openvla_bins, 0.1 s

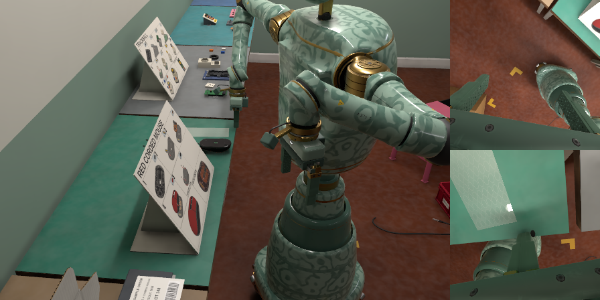R 46 -105 1830, -2 93 35, 10 -35 93, 0. L 157 70 966, 0 84 54, -31 -51 80, 110. Base. Camera 903, -1 -85 -53

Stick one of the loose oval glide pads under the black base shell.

128 128 128 128 128 128 0 128 128 128 128 128 128 255 128 128 128
